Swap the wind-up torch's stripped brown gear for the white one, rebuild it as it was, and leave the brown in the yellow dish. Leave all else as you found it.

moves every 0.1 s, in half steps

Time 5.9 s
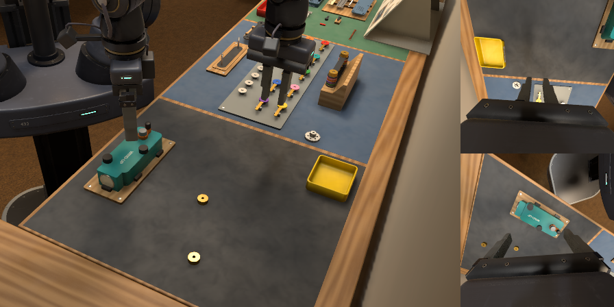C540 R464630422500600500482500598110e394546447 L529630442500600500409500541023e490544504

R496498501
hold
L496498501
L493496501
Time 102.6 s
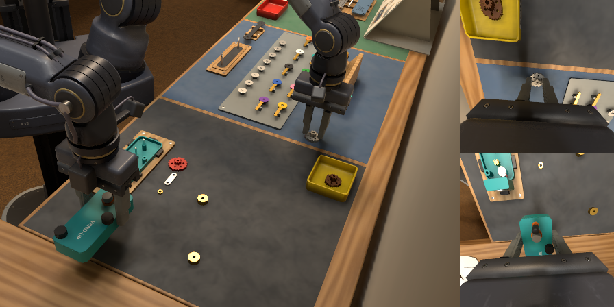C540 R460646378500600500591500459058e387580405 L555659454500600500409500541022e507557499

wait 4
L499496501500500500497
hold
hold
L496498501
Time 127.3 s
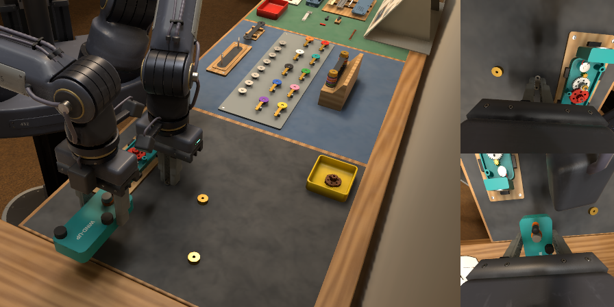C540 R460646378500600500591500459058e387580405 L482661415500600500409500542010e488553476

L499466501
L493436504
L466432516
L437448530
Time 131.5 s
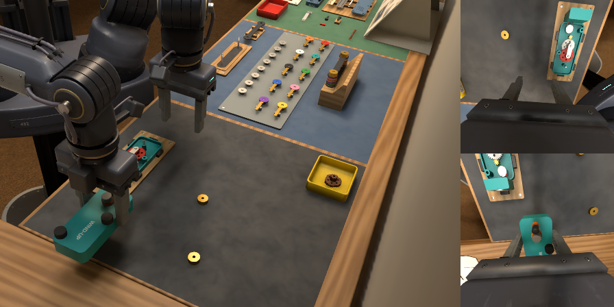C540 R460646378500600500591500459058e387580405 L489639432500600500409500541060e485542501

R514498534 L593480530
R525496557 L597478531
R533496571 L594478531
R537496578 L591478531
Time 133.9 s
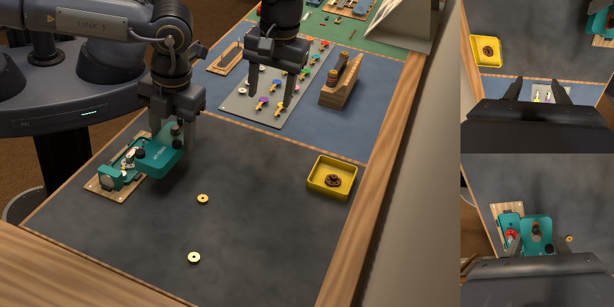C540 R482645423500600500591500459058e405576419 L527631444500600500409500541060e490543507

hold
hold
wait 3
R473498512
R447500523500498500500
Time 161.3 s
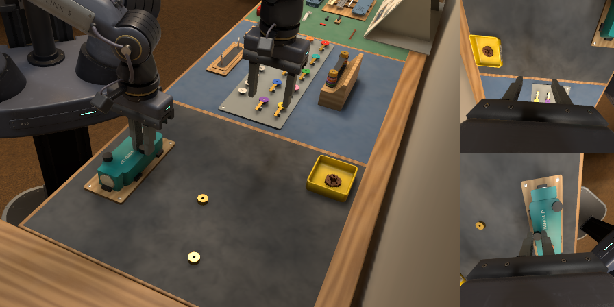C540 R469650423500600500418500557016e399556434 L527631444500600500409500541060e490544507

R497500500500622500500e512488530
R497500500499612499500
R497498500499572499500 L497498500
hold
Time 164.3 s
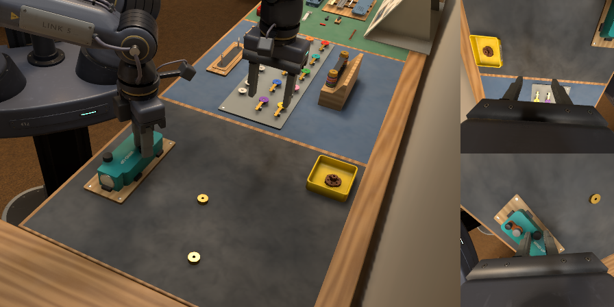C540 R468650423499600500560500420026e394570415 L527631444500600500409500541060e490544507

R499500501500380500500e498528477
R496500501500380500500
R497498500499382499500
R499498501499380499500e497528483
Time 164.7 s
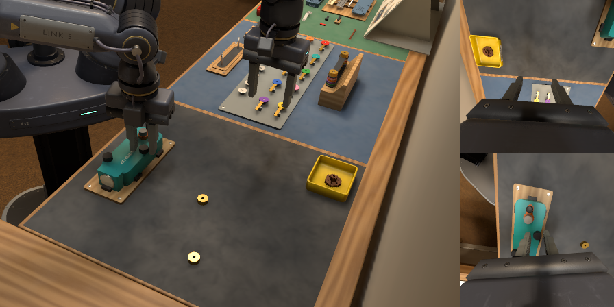C540 R468650423500600500600500495026e393575411 L527631444500600500409500541060e490543507

R499498501500384500500
R497500500500380500500
R497498500499382499500e499526484
R497498503499382499500
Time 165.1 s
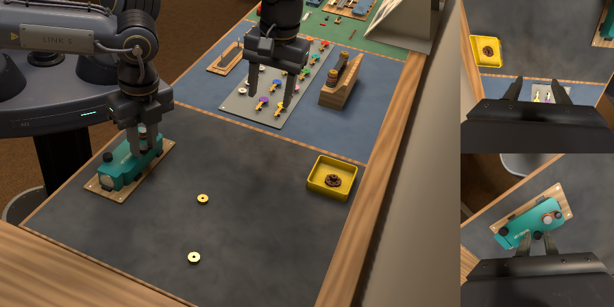C540 R469650423500600500576500565026e392581408 L527631444500600500409500541060e490544507

R497500503500408500500
R499500501500454500500
hold
hold
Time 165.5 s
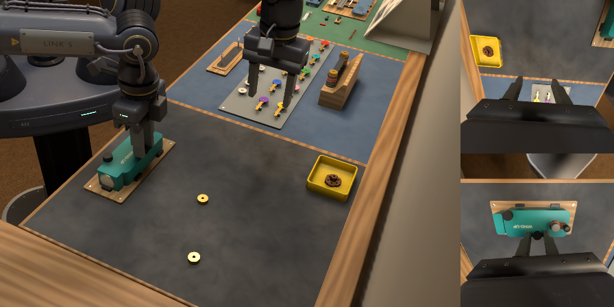C540 R469650423500600500533500594026e392583407 L527631444500600500409500541060e490544507

R497498503500500500483
R497498503500508500500
R497498500500546500500
R497498500500588500500e501486507
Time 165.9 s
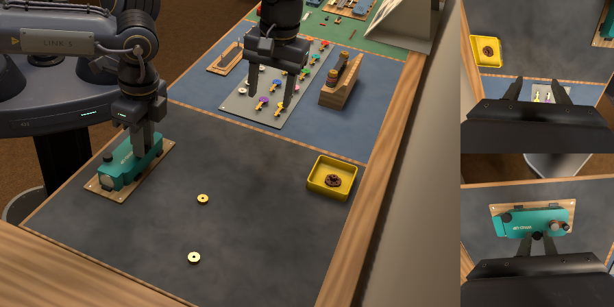C540 R468650423500600500546500589018e392582407 L527631444500600500409500541060e490544507

R499498501500608500500
R499498501500612500500
R499498501500612500500e501480513
R497498500500612500500
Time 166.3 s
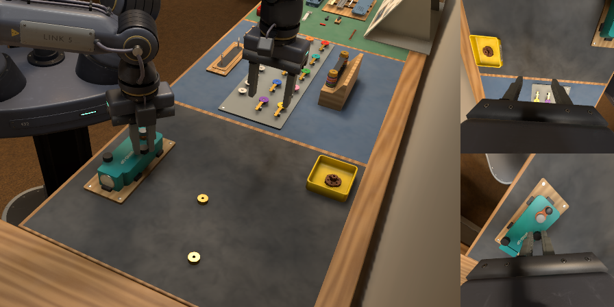C540 R469650423500600500596500528016e393578410 L527631444500600500409500541060e490544507

R497498500500612500500
R497498500500612500500e503478514
R497498500500614500500
R499498501500612500500
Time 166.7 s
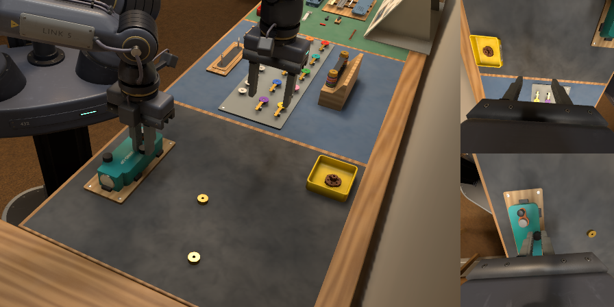C540 R469650423500600500586500449016e393573413 L527631444500600500409500541060e490543507

R499498501500612500500e504480518
R497498503500614500500
R496498501500614500500
R496498501500614500500
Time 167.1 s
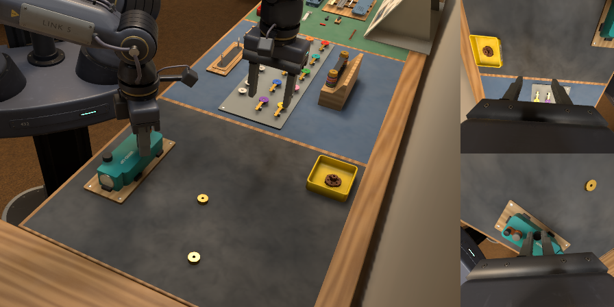C540 R469650423500600500521500402016e394568417 L527631444500600500409500541060e490543507

R499498501500612500500e507484518
R499498501500612500500
R497498500500612500500
R496498501500614500500
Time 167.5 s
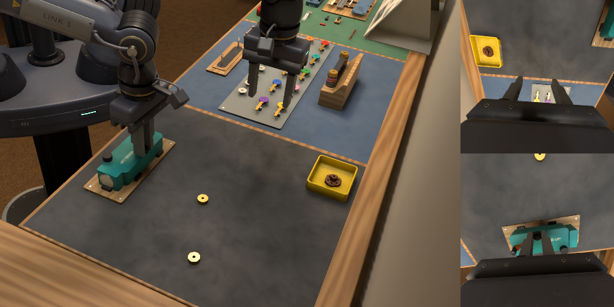C540 R469650423500600500443500418016e395563422 L527631444500600500409500541060e490543507

R499498501500612500500
R499498501501614499500
R499498501501612499500e508486523
R496498501500612500500
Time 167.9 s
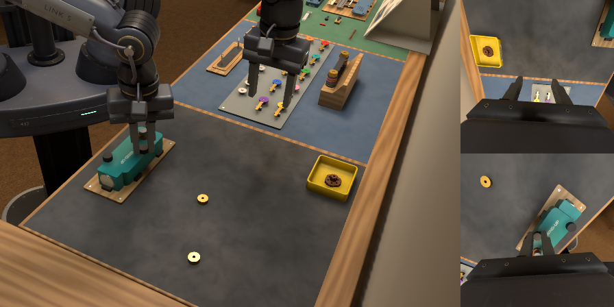C540 R469650423500600500401500486016e397559428 L527631444500600500409500541060e490543507

R497498500500614500500
R499498501500604500500
R499498501500566500500
R499498501499526499500
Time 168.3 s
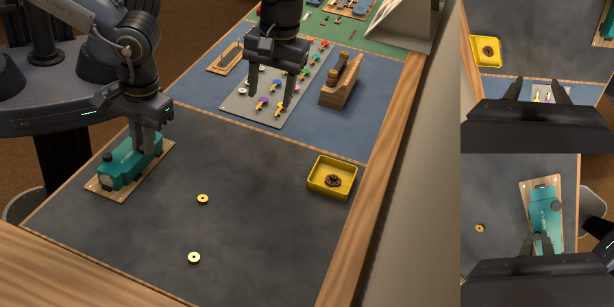C540 R468650423500600500413499550016e399556434 L527631444500600500409500541060e490543507

hold
hold
R497498500500528500500
R497498500500552500500e503498509
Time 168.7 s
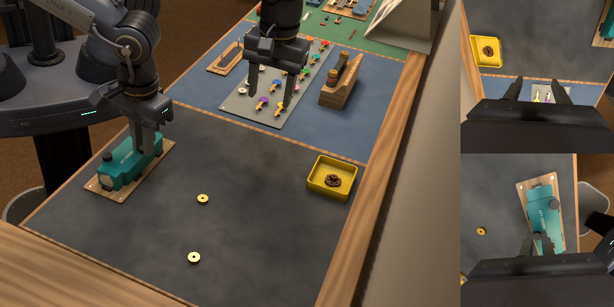C540 R469650423500600500420500560016e399556435 L527631444500600500409500541060e490543507

R497498500500540500500
hold
hold
R497498500499502499510
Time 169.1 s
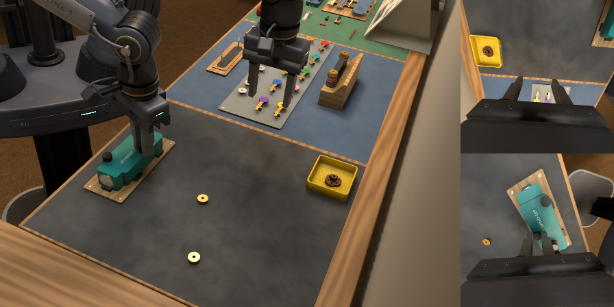C540 R469650423500600500431500573016e400556436 L527631444500600500409500541060e490544507

hold
hold
hold
R499496501500496500500
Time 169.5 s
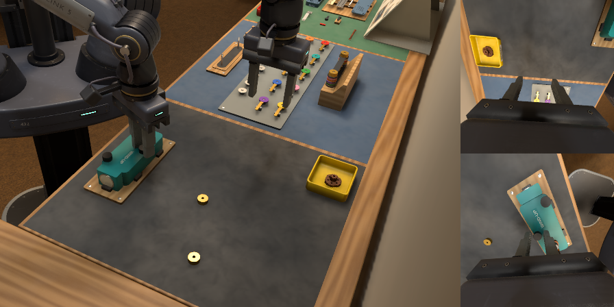C540 R468650423500600500432500573026e399556436 L527631444500600500409500541060e490544507

R499486501500468500500
R499476501500438500500
R496470501500412500500
R493468498500398500500
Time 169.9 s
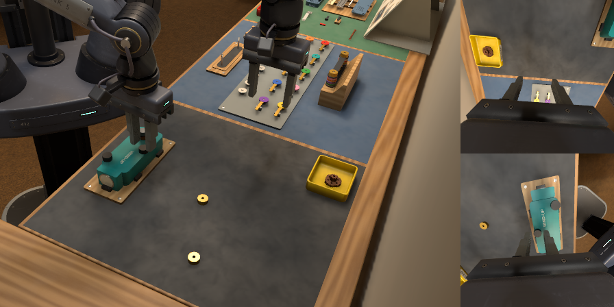C540 R468646423500600500409500541026e397556434 L527631444500600500409500541060e490544507

R486476494500392500500
R478484491500390500500e472508463
R472494488500390500500e469512460
R470496487500390500500
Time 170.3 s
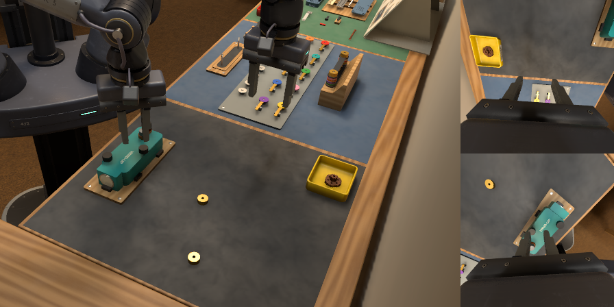C540 R465643421500600500407500463026e391557427 L527631444500600500409500541060e490543507

R469498488500392500500
R469498488500392500500
R469500485500390500500
R470500487500390500500e471518467
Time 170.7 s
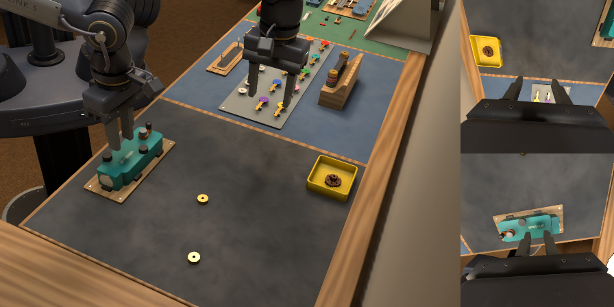C540 R460643419500600500452500412026e384559420 L527631444500600500409500541060e490544507

R472500488499390501500e472520466
R473504490499392501500
R480510491500392500500
R487514496500392500500
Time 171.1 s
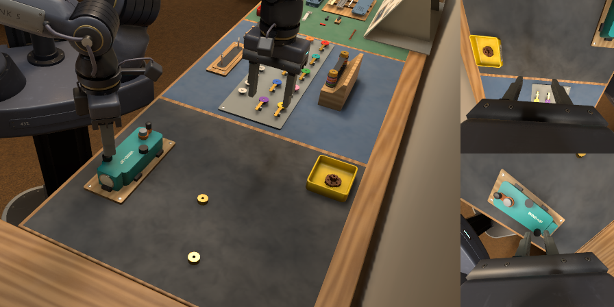C540 R454644416500600500539500408026e379563414 L527631444500600500409500541060e490543507

R493518498500392500500
R496520501500390500500e498538472
R497520500500388500500e498540472
R497516500500390500500e498536475
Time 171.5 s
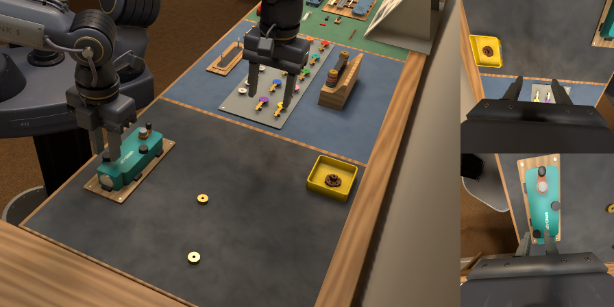C540 R453648415499600500593501464026e378570408 L527631444500600500409500541060e490544507

R499508501499392499500e499530479
R497504503499390499500e497528480
R499500501500390500500
R499498501500392500500
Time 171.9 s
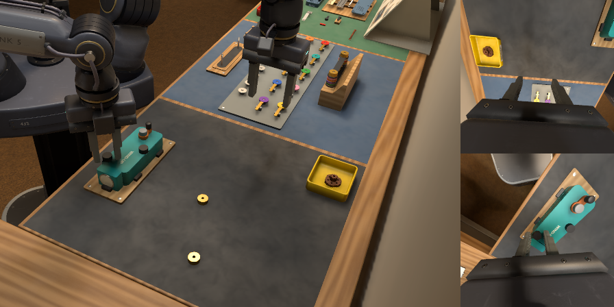C540 R453649416500600500591500541026e377576404 L527631444500600500409500541060e490543507

R497498500500400500500
R499498501500414500500e499524487
R497498500499448499500
hold
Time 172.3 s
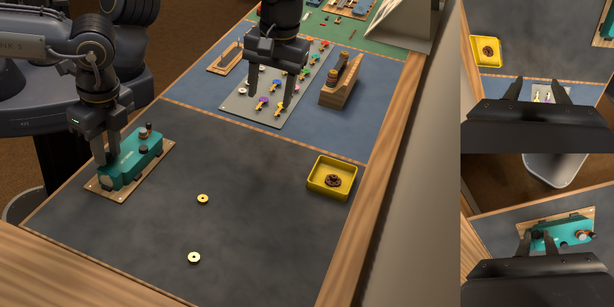C540 R453649415500600500552500585026e377580402 L527631444500600500409500541060e490543507

R499498501500498500500
hold
hold
hold
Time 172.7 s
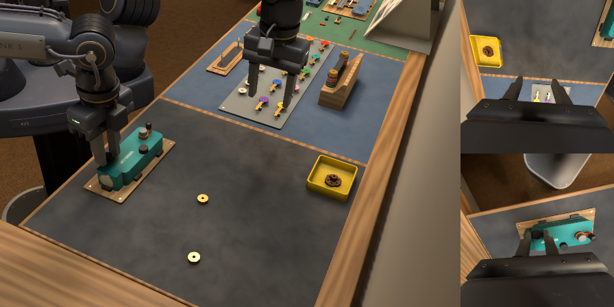C540 R453649415500600500551500586026e377580402 L527631444500600500409500541060e490543507

R496498504500500500484
hold
hold
R497500500
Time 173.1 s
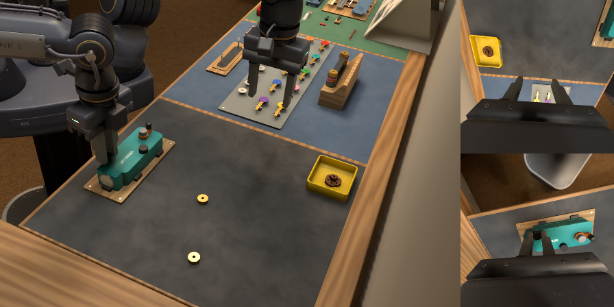C540 R453649416500600500551500586017e377580402 L527631444500600500409500541060e490543507

hold
hold
R499500501500508500493
R499500501500548500500
R499500501499590499500
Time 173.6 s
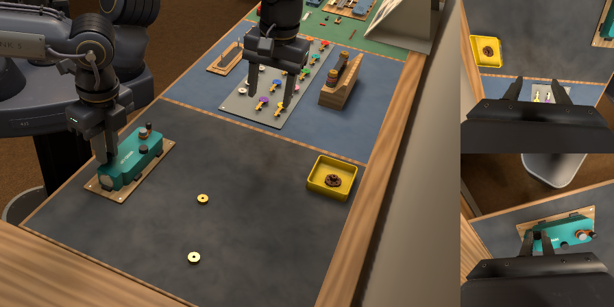C540 R453649416500600500563500578016e377578403 L527631444500600500409500541060e490543507

R499500501500612500500e503478514
R499500501500618500500
R497500500500616500500
R497500500500616500500e504476516
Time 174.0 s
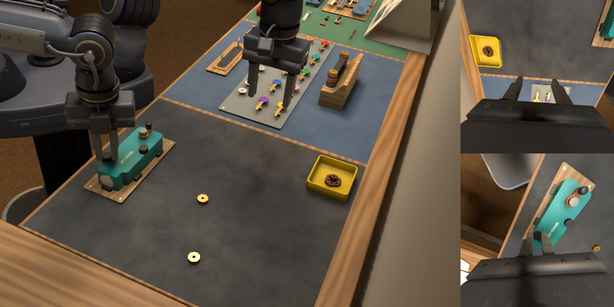C540 R453649416500600500600500505016e378573406 L527631444500600500409500541060e490544507

R497500500500614500500
R499500501500616500500
R499500501500616500500
R497500503500616500500e505478520
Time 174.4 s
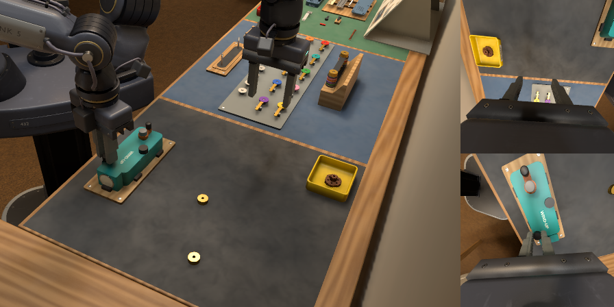C540 R453649416500600500569500428016e379567411 L527631444500600500409500541060e490544507

R497500503500616500500
R497500503500616500500
R497500503500616500500
R497500503500616500500e510480521
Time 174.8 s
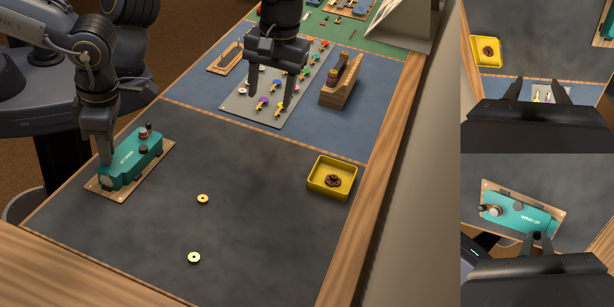C540 R453649416500600500502500400016e380561416 L527631444500600500409500541060e490544507

R497500503500616500500
R497500503500616500500
R497500503500616500500
R497500503500616500500
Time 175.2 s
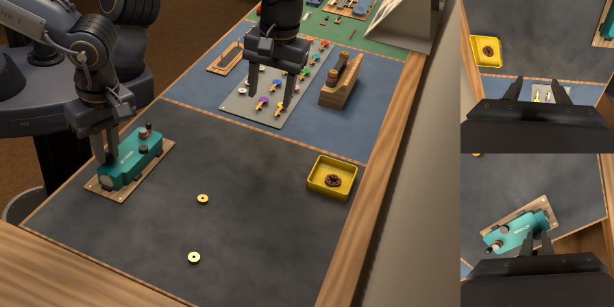C540 R453649416500600500426500433016e383557422 L527631444500600500409500541060e490543507

R497500503500618500500e512484524
R497500503500618500500
R499500501500618500500
R499500501500616500500
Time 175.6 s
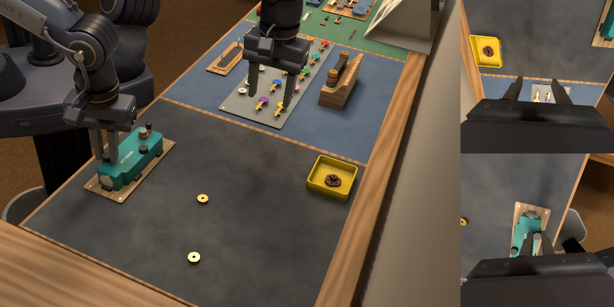C540 R453649416500600500402500522016e385553428 L527631444500600500409500541060e490543507

R499500501500618500500
R499500501500616500500
R499500501500616500500e514490528
R499500501499608499500
